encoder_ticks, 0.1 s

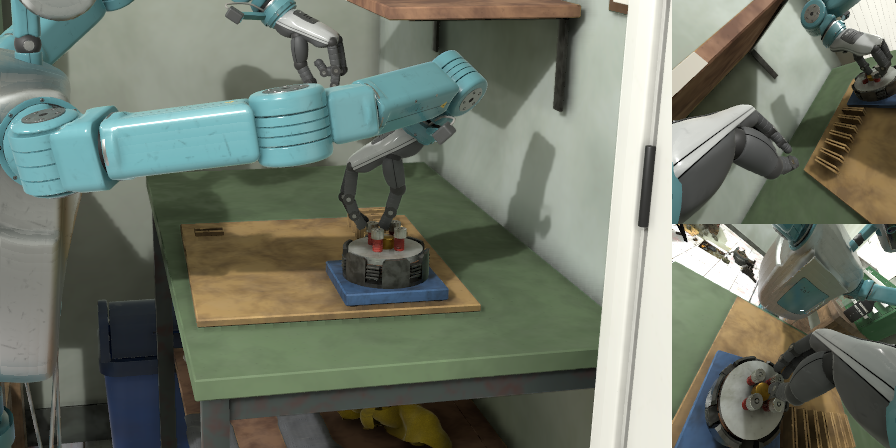R joints 119 39 -99 59 132 -110 -113, 555 -282 109, 0 0 -100, -77 63 0, 16, tips 15 32 124, 24 63 125, 6 62 125. L joints 145 26 -110 89 -72 44 -158, 623 25 235, 13 -12 -98, -73 66 -17, 1, tips 16 -35 124, 16 -59 125, 7 -43 74. Torso joints 139. Base. Camera -153 -1614 561, 42 86 -29, 90 -44 1
3404,2487,923,2725,3552,791,763,16,15,32,124,24,63,125,6,62,125,3694,2341,791,3058,1224,2547,245,1,16,-35,124,16,-59,125,7,-43,74,139,0,0,2048

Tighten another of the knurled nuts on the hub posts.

3398,2488,924,2727,3549,796,762,16,15,31,125,23,62,125,6,63,125,3694,2341,791,3058,1224,2547,245,1,16,-34,124,16,-59,125,7,-43,74,139,0,0,2048
